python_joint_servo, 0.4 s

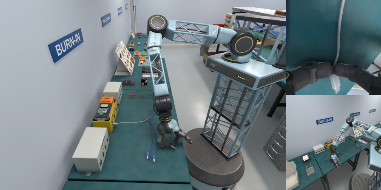R joints 35 78 51 112 -79 40 -106, 594 134 5, -10 23 -97, -98 15 13, 0, tips 0 -13 157, 30 110 168, 0 9 160, -30 110 168. Torso joints 657. Base. Camera 990 620 756, -35 -76 -55, -90 43 -2
arm.servo_j([0.612, 1.369, 0.899, 1.958, -1.383, 0.695, -1.854])
arm.gripper.move(0.000)
arm.move_thumb(0.000, -0.013, 0.157)
arm.move_index(0.030, 0.110, 0.168)
arm.move_middle(0.000, 0.009, 0.160)
arm.move_ring(-0.030, 0.110, 0.168)
torso.move(0.657)
base.move(0.000, 0.000, 0.000)

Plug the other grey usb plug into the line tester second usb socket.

arm.servo_j([0.542, 1.353, 0.885, 1.917, -1.376, 0.747, -1.829])
arm.move_thumb(0.000, -0.012, 0.157)
arm.move_index(0.030, 0.111, 0.167)
arm.move_middle(0.000, 0.006, 0.158)
arm.move_ring(-0.030, 0.111, 0.167)
